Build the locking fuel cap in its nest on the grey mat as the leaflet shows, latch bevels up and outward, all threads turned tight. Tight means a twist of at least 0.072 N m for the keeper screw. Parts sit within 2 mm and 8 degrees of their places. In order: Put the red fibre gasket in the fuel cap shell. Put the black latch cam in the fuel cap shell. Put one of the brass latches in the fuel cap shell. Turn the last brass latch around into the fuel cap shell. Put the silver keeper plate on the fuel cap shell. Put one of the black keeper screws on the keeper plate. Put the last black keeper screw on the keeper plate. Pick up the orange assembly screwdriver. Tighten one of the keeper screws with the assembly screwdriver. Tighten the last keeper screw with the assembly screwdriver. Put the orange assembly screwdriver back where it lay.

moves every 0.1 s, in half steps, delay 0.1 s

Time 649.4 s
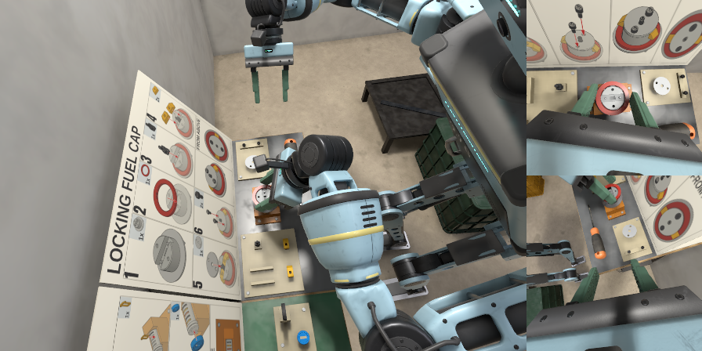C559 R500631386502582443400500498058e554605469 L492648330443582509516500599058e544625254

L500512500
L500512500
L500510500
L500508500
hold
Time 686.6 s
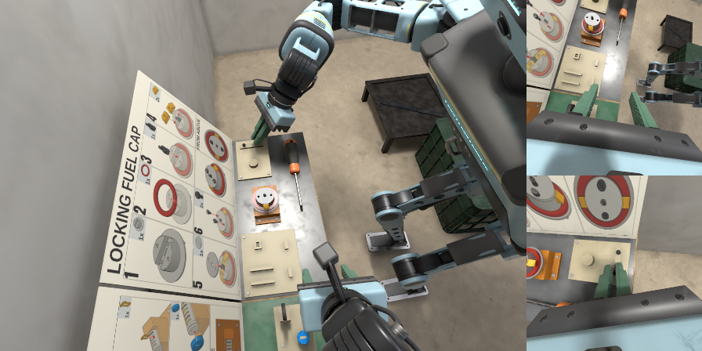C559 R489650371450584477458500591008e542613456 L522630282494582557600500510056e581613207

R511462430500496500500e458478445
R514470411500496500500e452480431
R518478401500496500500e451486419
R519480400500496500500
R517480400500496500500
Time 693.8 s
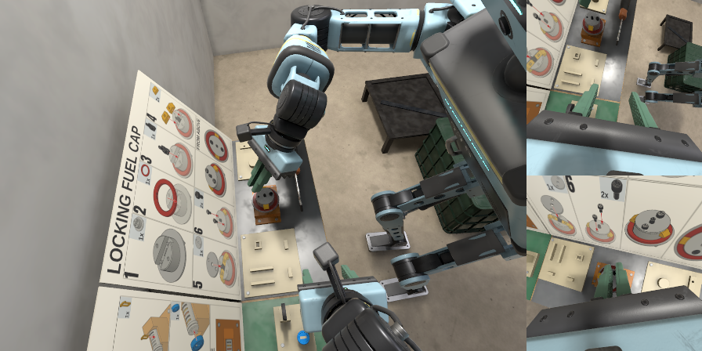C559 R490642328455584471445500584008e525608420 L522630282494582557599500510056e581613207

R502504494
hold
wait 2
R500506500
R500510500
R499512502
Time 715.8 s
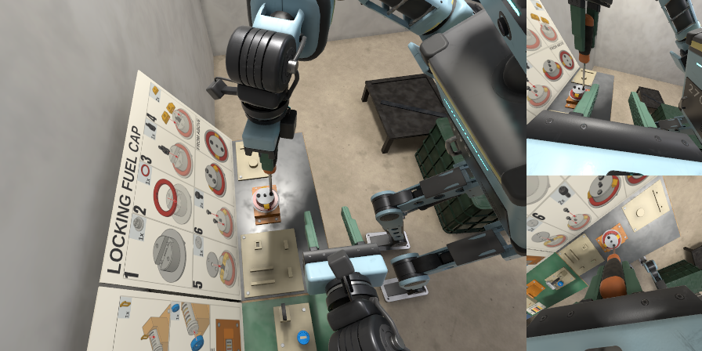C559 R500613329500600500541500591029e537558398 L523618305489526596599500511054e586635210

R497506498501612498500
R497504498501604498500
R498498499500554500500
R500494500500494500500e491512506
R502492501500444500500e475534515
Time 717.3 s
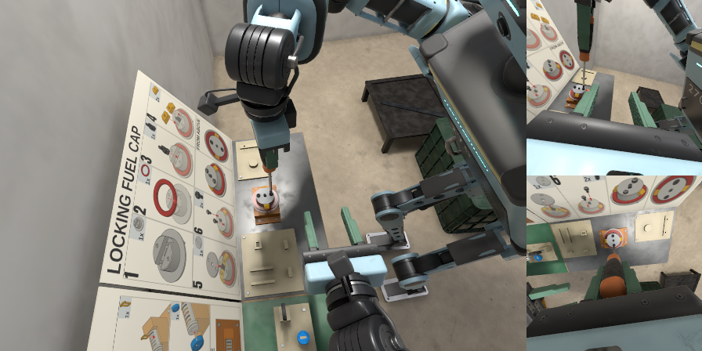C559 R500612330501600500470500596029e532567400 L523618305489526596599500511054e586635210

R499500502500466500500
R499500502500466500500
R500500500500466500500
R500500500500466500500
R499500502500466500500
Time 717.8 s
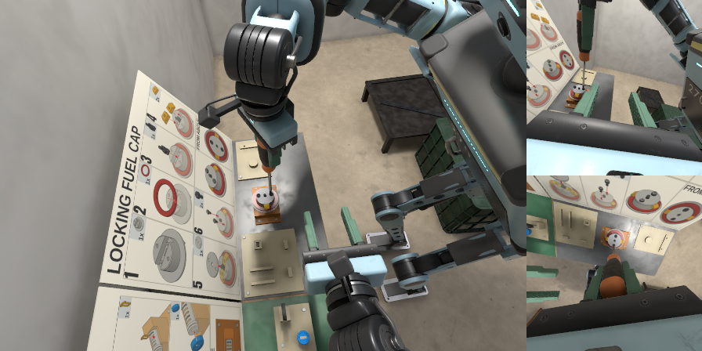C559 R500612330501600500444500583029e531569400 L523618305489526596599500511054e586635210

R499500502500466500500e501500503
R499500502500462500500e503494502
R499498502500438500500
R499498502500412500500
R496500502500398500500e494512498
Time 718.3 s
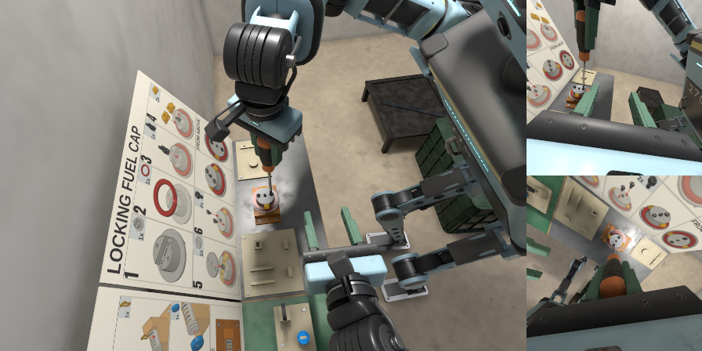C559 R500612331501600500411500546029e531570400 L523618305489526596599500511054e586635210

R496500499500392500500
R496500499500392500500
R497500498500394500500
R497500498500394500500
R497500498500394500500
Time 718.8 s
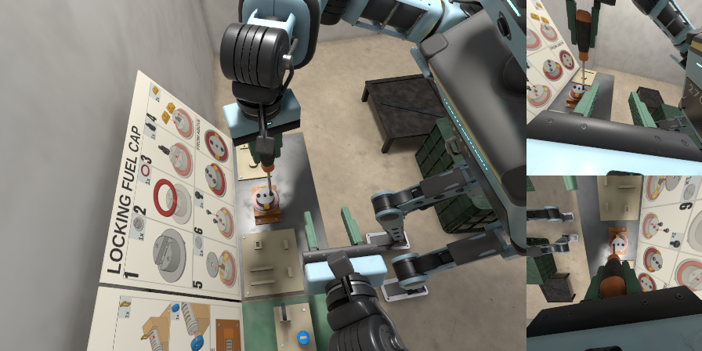C559 R499612331500600500413500450029e529574399 L523618305489526596599500511054e586635210

R498500499500394500500e498506499
R499500497500394500500
R501500496500392500500
R499500494500392500500
R499500497500392500500e499500494
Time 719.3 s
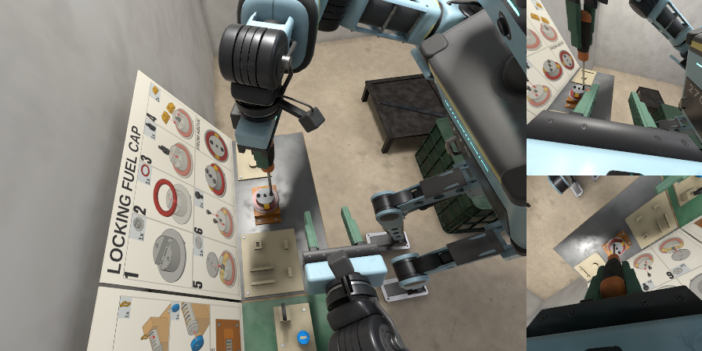C559 R498612330500600500495500400029e528577398 L523618305489526596599500511054e586635210

R502500497500398500500e504488498
R501504498500434500500
R500510500
R500510500500496500500
hold
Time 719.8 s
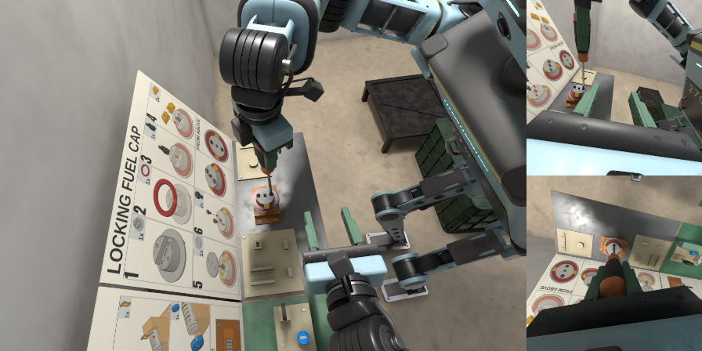C559 R498612329500600500552500415029e529576398 L523618305489526596599500511054e586635210

hold
R499508502501546498500
R498508503501592498500
R499508504500610500500
R499506504500612500500e504488508
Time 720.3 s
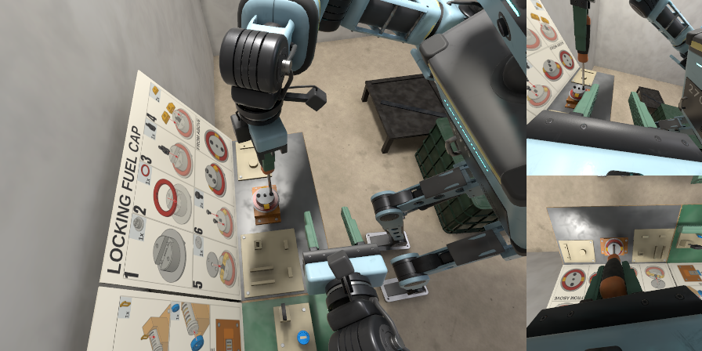C559 R498613329500600500522500403029e529575398 L523618305489526596599500511054e586635210

R501506503500610500500
R501506503500612500500
R502506504500612500500e506486506
R502506504498612499500
R502506501500612500500
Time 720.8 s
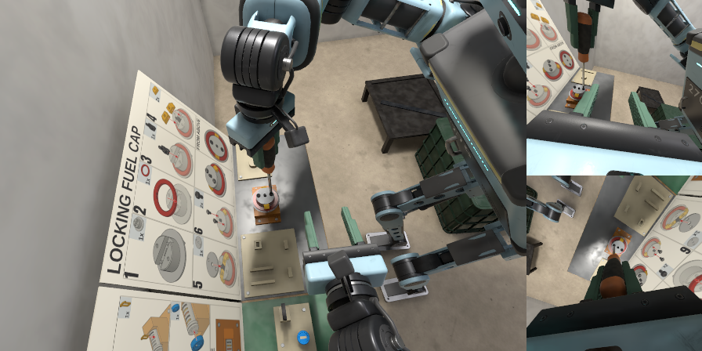C559 R499613331500600500422500438029e530571400 L523618305489526596599500511054e586635210

R503506499500612500500e508482503
R503506499500612500500
R503506499500612500500
R503506499500612500500
R502506497500612500500e512478496
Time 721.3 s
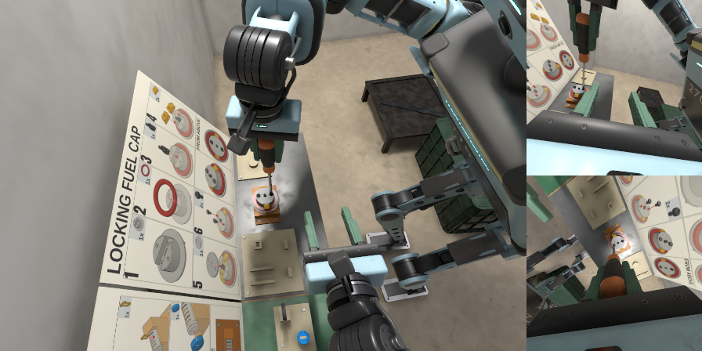C559 R500613331500600500406500535029e532566401 L523618305489526596599500511054e586635210

R502506497500612500500
R502506497500606500500
R501506496500582500500
R499506497500554500500
R499506497500540500500
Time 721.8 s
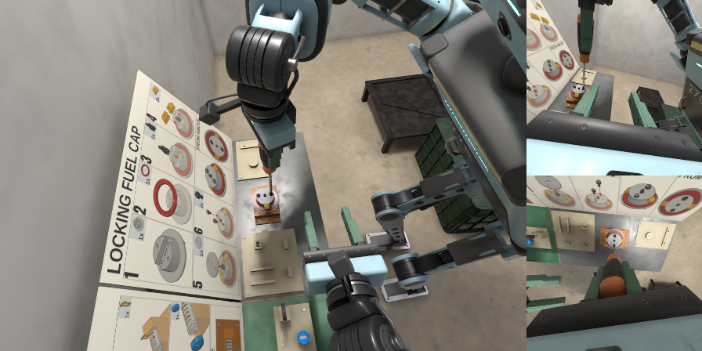C559 R500613330500600500463500593029e535562400 L523618305489526596599500511054e586635210

R498506499500538500500
R498506499500538500500
R498506499500538500500
R499506497500536500500
R499506497500536500500e506490494
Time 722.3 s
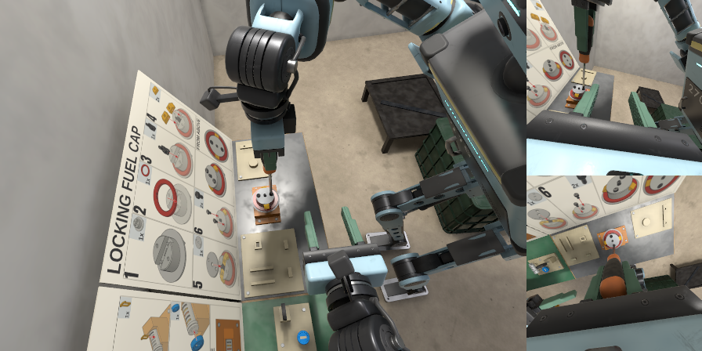C559 R500613330500600500497500600029e536561399 L523618305489526596599500511054e586635210

R498506499500538500500
R498506499500538500500
R498506499500538500500
R499506497500542500500
R499506497500568500500
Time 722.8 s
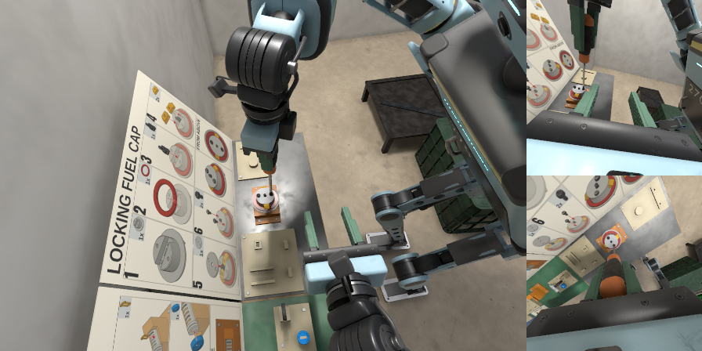C559 R500613330500600500531500595029e537558398 L523618305489526596599500511054e586635210

R498506496501594498500
R497506498501608498500e517480482
R497504498500602500500
R499498497500554500500e503496495
R500494500501496498500e488516507
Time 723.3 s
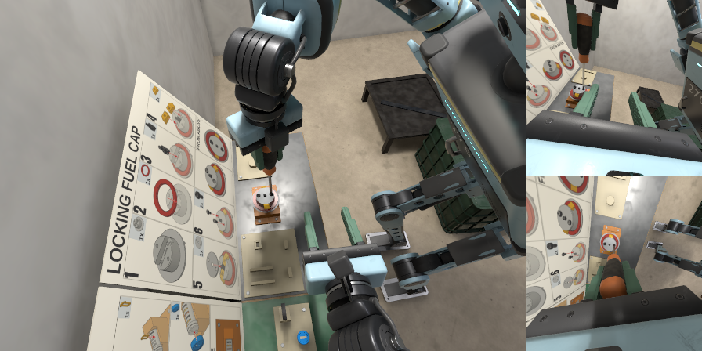C559 R500613329500600500592500540029e541554395 L523618305489526596599500511054e586635210

R502494501501444498500e469542520
R502496504498410499500e464550524
R501498506498396499500
R502500504500394500500
R502500501501394503500
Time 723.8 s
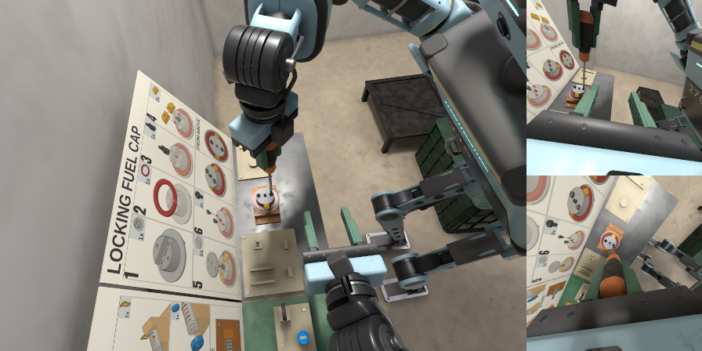C559 R500612330501600500547500588029e534563399 L523618305489526596599500511054e586635210

R501500503499398502500
R499500504500424500500
R499500502500450500500
R500498500500462500500
R501500503500466500500
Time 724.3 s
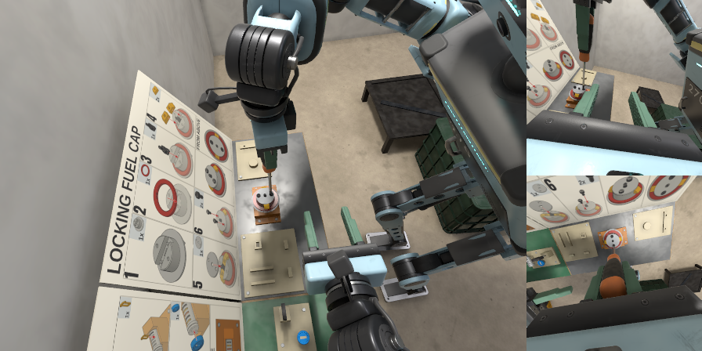C559 R500612330500600500480500598029e532567400 L523618305489526596599500511054e586635210

R499500502500466500500
R499500502500464500500
R500500500500464500500
R500500500500466500500
R499500502500466500500
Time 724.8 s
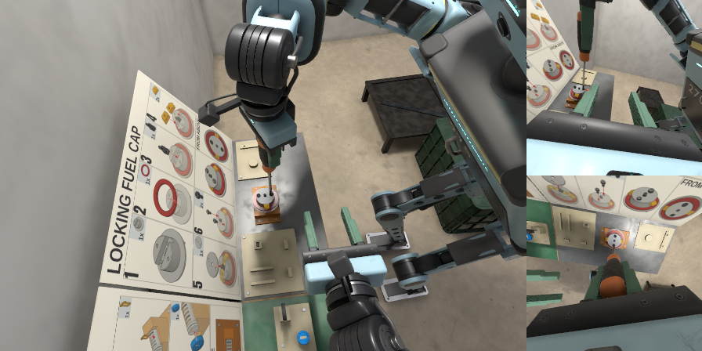C559 R500612330500600500446500584029e531569400 L523618305489526596599500511054e586635210

R499500502500466500500
R499500502500466500500e500498500
R500500500500462500500
R499498502500440500500e500500500
R496500502500412500500
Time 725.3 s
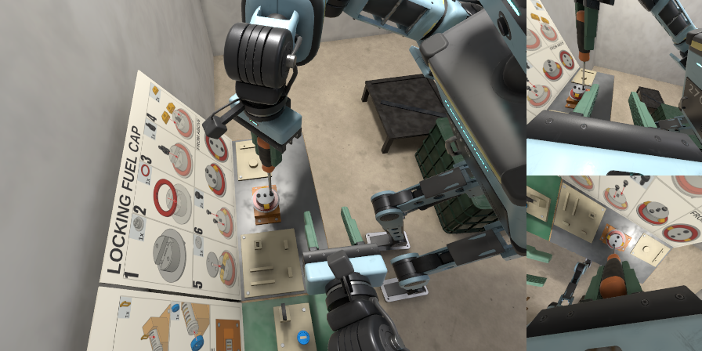C559 R500612331500600500423500564029e531569401 L523618305489526596599500511054e586635210

R496498502500398500500
R497500501500394500500
R497500501500394500500
R496500499500394500500e497510498
R497500498500392500500
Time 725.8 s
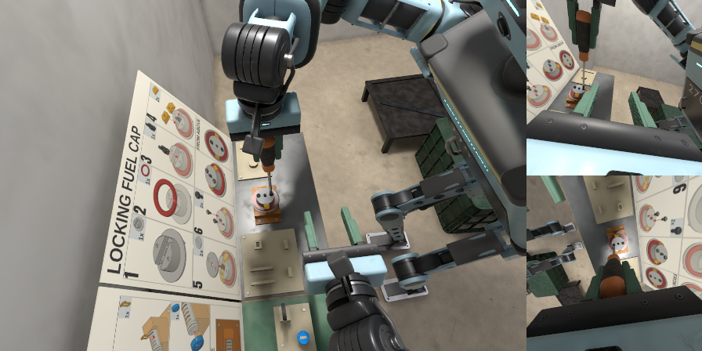C559 R499612331500600500405500468029e529573400 L523618305489526596599500511054e586635210

R497500498500394500500
R498500496500394500500
R498500496500394500500
R501500496500394500500
R501500496500392500500e499506497
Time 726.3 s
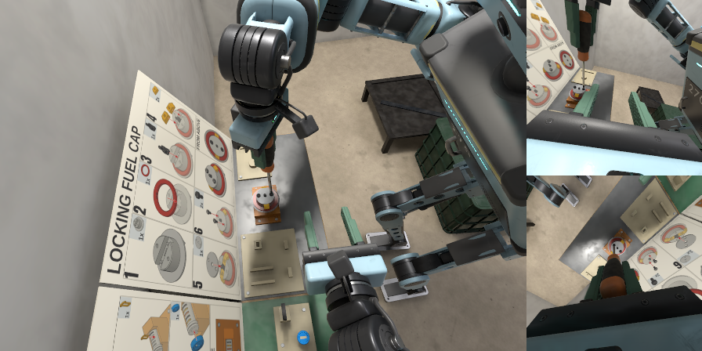C559 R498612330501600500465500406029e528576399 L523618305489526596599500511054e586635210

R501500496500392500500e504492498
R499500497500398500500e504490498
R501504498500434500500
R501512498500476500500
R500510500
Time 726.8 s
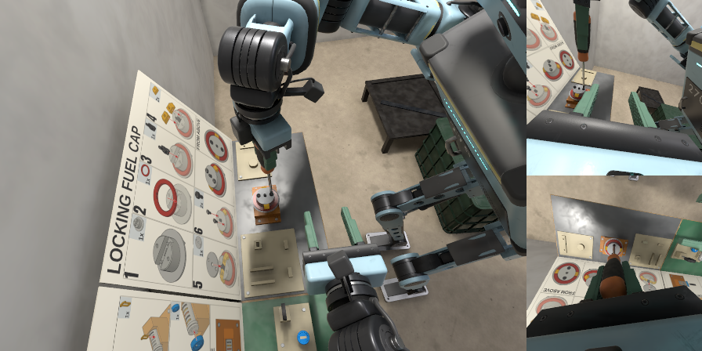C559 R498612329501600500550500414029e528576398 L523618305489526596599500511054e586635210

R500508500500500500500
hold
hold
R499508502501546498500
R498508503501592498500
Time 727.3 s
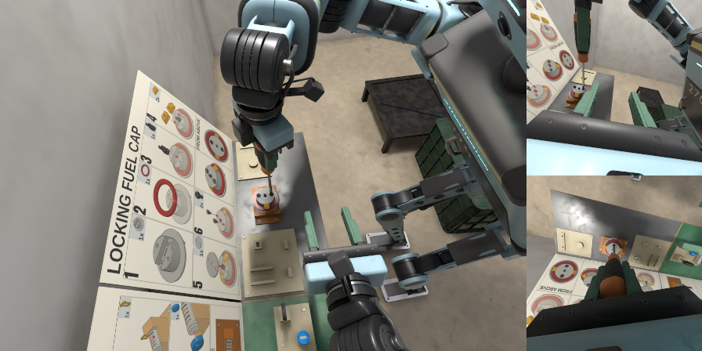C559 R498613329500600500549500413029e528576398 L523618305489526596599500511054e586635210

R499506504500610500500e504488508
R499506504500610500500
R499506504500610500500
R501506503500610500500
R502506504500612500500e506484506
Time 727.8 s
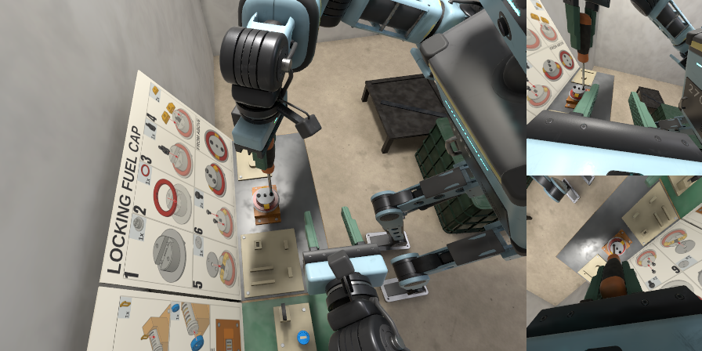C559 R498613330500600500454500411029e529574400 L523618305489526596599500511054e586635210

R503506502500614500500
R502506501500612500500
R502506501500610500500
R503506499500610500500e508484503
R503506499500612500500
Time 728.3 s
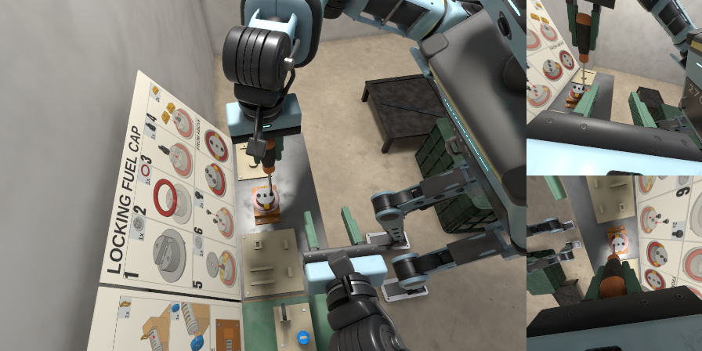C559 R499613331500600500400500505029e531569401 L523618305489526596599500511054e586635210

R503506499500612500500e510480500
R502506497500612500500
R502506497500612500500
R502506497500606500500
R499506497500580500500e511482498
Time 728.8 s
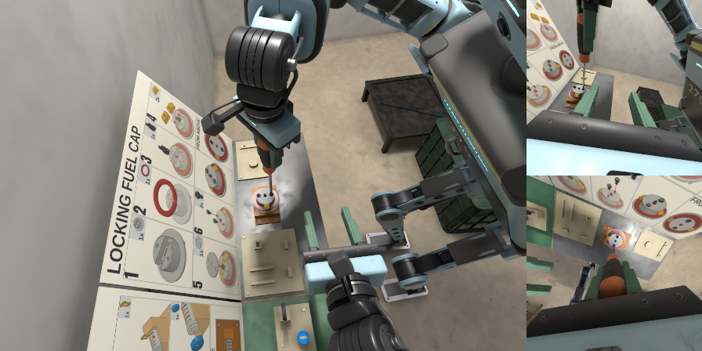C559 R500613330500600500443500582029e533564400 L523618305489526596599500511054e586635210

R499506497500554500500
R499506497500540500500
R499506497502538501500
R499506497500538500500
R498506499500538500500
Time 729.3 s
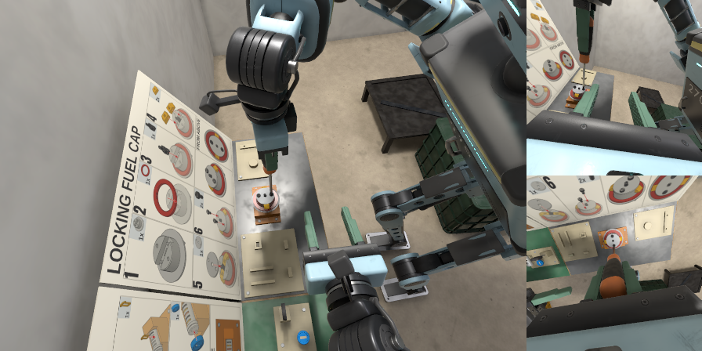C559 R500613330500600500490500600029e536561399 L523618305489526596599500511054e586635210

R498506499500538500500
R498506499500538500500
R498506499500538500500
R498506499500538500500
R498506499500538500500
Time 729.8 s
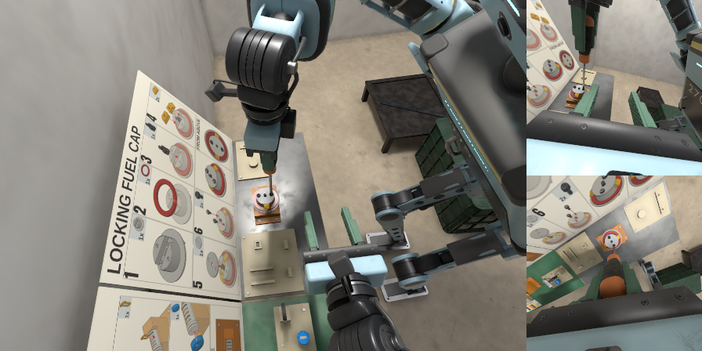C559 R500613330500600500524500597029e537559398 L523618305489526596599500511054e586635210

R498506499500542500500
R499506497500568500500
R498506496500596500500e515480486
R498506496501608498500
R497504498501600498500
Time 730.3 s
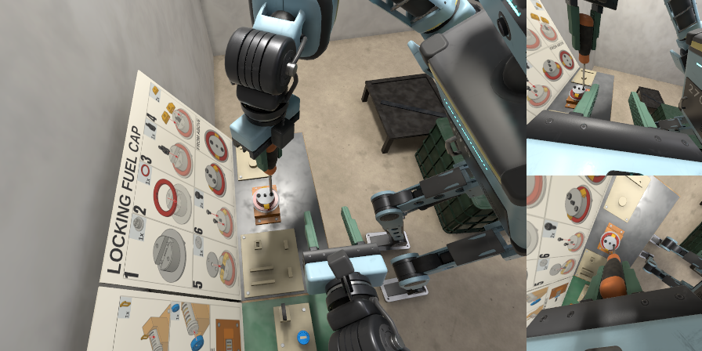C559 R500613329500600500581500559029e540555396 L523618305489526596599500511054e586635210

R498498499
R500494500500494500500e489514509
R503492502500442500500e465544523
R502496504500412500500e464552524
R499500504500398500500
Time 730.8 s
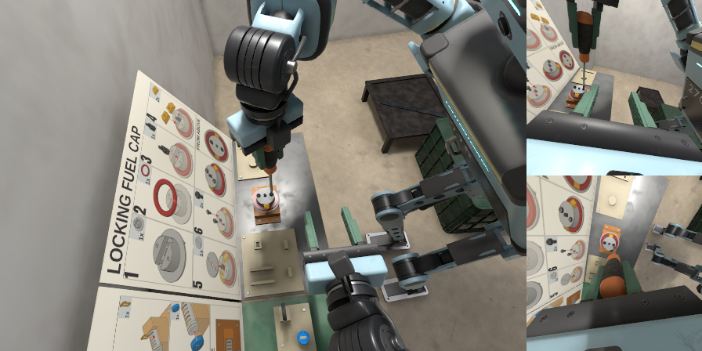C559 R500612329500600500571500571029e535561398 L523618305489526596599500511054e586635210

R501500503500394500500
R503500502500394500500
R502500504500398500500
R501500503500424500500
R499500502500450500500
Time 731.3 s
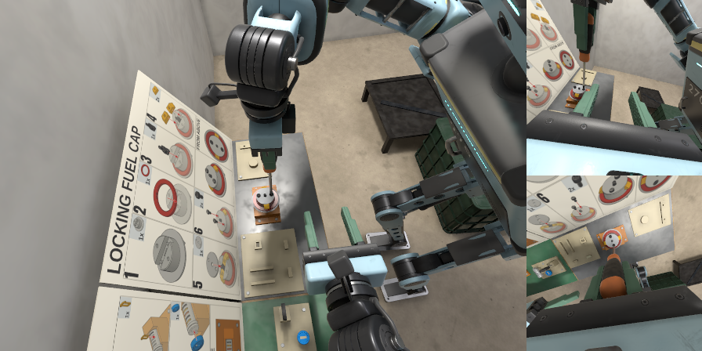C559 R500612330500600500488500599029e532567400 L523618305489526596599500511054e586635210

R499500502500462500500
R499500502500464500500
R500500500500466500500
R500500500500466500500
R499500502500466500500
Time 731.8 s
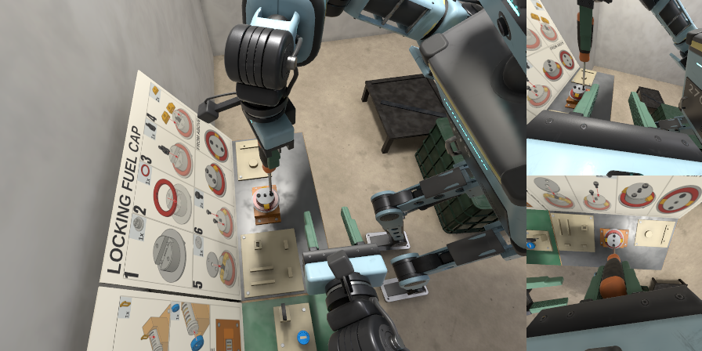C559 R500612330500600500455500590029e531569400 L523618305489526596599500511054e586635210

R499500502500464500500
R499500502500466500500e502498504
R500498500500466500500
R500498500500466500500e503496502
R499500502500462500500
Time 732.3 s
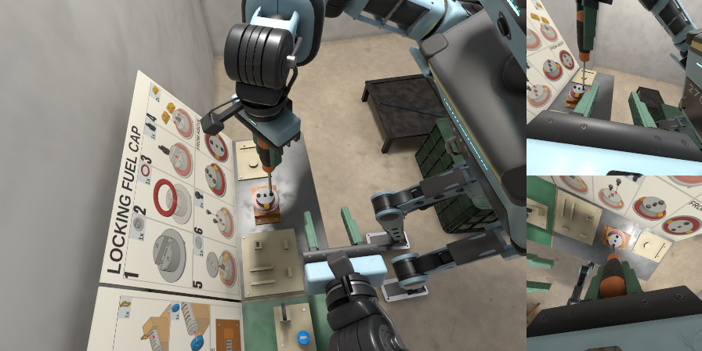C559 R500612330500600500429500570029e531569400 L523618305489526596599500511054e586635210

R499500502500438500500
R497500501500412500500
R496500502500398500500
R496500502500394500500
R496500499500394500500e497510501
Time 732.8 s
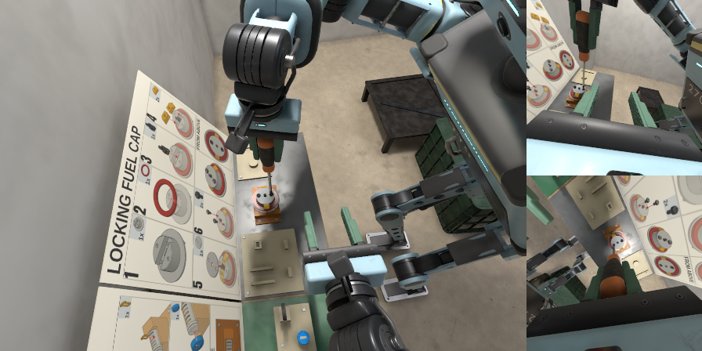C559 R499612331500600500400500508029e530572400 L523618305489526596599500511054e586635210

R497500498500394500500
R497500498500392500500
R497500498500394500500
R497498498500394500500
R499500497500392500500
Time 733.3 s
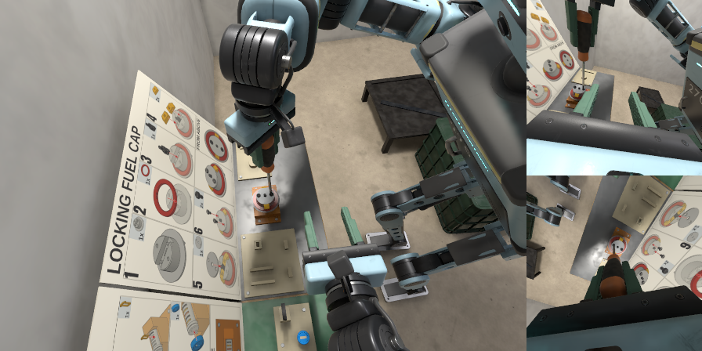C559 R498612330500600500448500415029e528576399 L523618305489526596599500511054e586635210

R501500496500394500500
R501500496500394500500e499504494
R501500496500394500500e503488495
R501500496500398500500
R501504498500434500500
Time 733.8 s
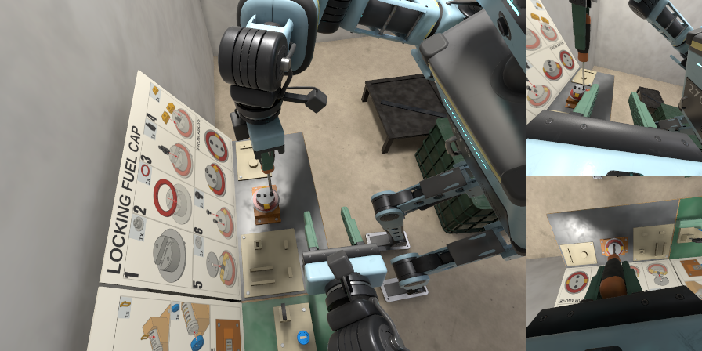C559 R498612329500600500542500409029e528576398 L523618305489526596599500511054e586635210

R500512500500474500500
R500510500
hold
hold
R499508502501546498500e504494505
R498508503501592498500e506488506
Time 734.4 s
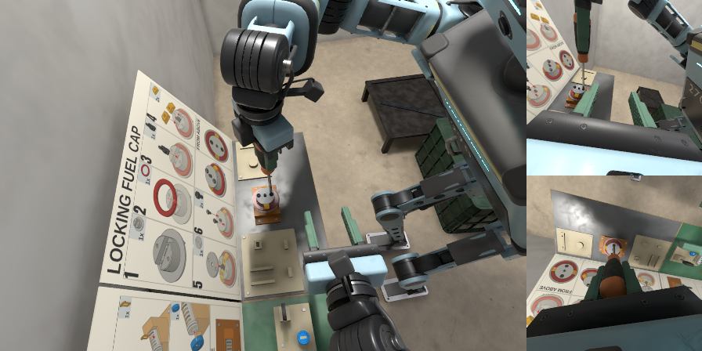C559 R498613329500600500552500415029e528577398 L523618305489526596599500511054e586635210

R499506504500610500500
R499506504500612500500
R501506503500610500500
R501506503500612500500
R501506503500612500500e506486506
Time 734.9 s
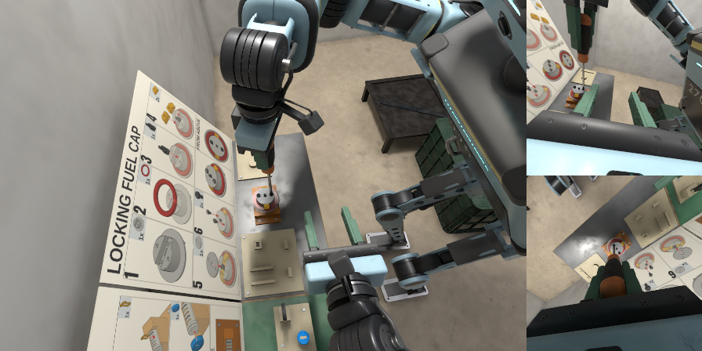C559 R498613330500600500462500407029e529574400 L523618305489526596599500511054e586635210

R502506504500612500500
R503506502500610500500
R502506501500610500500
R503506499500610500500e509482501
R503506499500612500500
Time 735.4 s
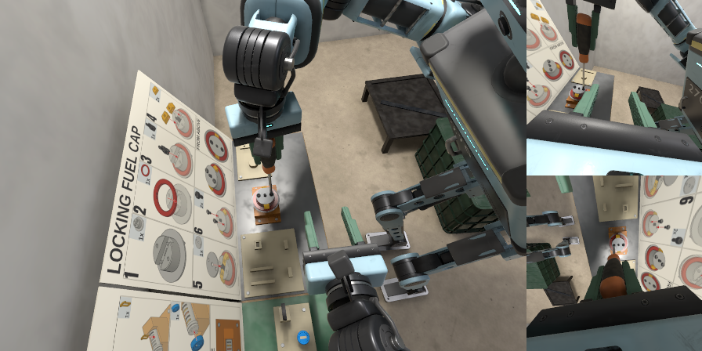C559 R499613331500600500401500484029e531570401 L523618305489526596599500511054e586635210

R504506498500612500500
R502506497500606500500
R501506498500580500500e508484498
R501506498500554500500
R499506497500542500500
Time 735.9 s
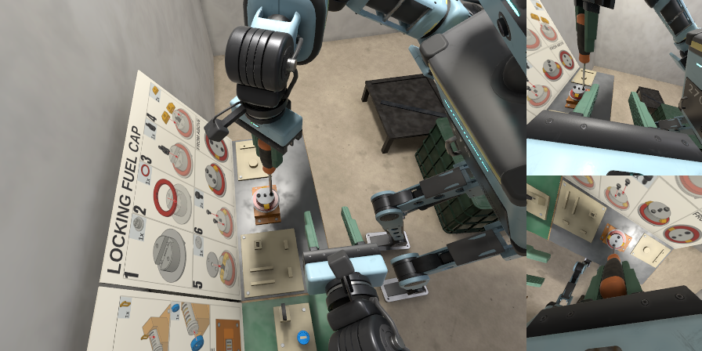C559 R500613331500600500428500570029e533565400 L523618305489526596599500511054e586635210

R499506497500538500500
R498506499500538500500
R500506500500536500500
R501506498500538500500
R499506497500538500500
